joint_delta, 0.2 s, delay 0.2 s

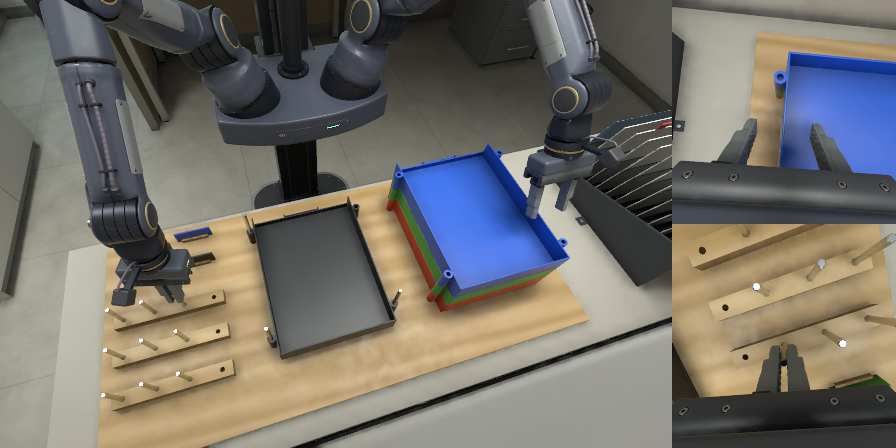R joints 13 42 -8 86 -20 37 8, 547 -368 83, 17 -4 -99, -23 -97 0, 6. L joints 18 34 -1 83 -16 34 -12, 599 392 171, 42 0 -91, 1 -100 0, 60. Torso joints 587. Base. Camera 861 -148 749, -50 17 -85, 28 96 3

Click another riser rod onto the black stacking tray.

R473419526505489589507494 B500500500
